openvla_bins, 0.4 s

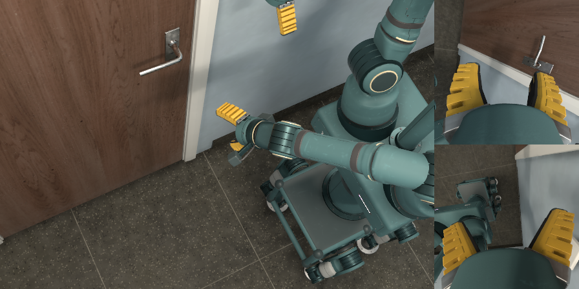R 131 -311 1373, -9 36 93, -45 -85 29, 87. L 30 -43 1415, -61 -17 78, -36 -81 -46, 66. Camera 2393, 8 -36 -93

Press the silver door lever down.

142 124 131 128 128 128 254 103 95 162 167 90 130 190
